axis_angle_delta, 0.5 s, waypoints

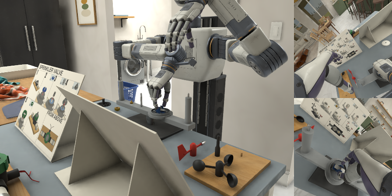R 482 174 110, 2 0 -100, 100 0 2, 15, tips 15 27 124, 15 68 125, 6 45 64, -10 41 57, -22 41 51. L 502 291 347, 0 0 -100, -100 0 0, 96, tips 15 12 123, 21 -106 124, 4 -106 125, -13 -107 122, -28 -104 102. Camera 1124 820 417, -63 -72 -29, -74 67 -3

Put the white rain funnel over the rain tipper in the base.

right position: 2.4 -6.1 5.9; rotation: 0.74 -0.57 -0.36 0.1; gripper: 5.3; thumb: 0.0 -3.0 0.0; index: -0.1 3.0 0.0; middle: 0.0 -0.1 1.0; ring: 0.0 0.0 0.7; little: 0.1 -0.2 0.7
left position: 0.0 0.0 0.0
